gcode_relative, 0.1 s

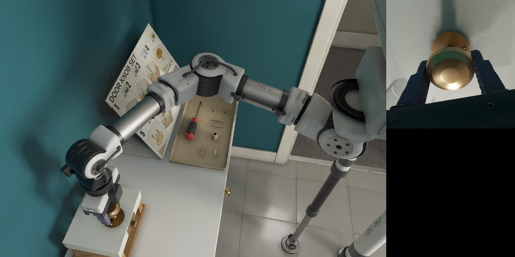R 782 224 168, 0 1 -100, 0 -100 -1, 53. Base. Camera 492 546 926, 13 -63 -76, -98 -19 -1

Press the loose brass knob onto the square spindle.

G91 G1 X-0.1 Y-0.1 Z-3.2 A0.0 B0.0 C0.0 S43.1
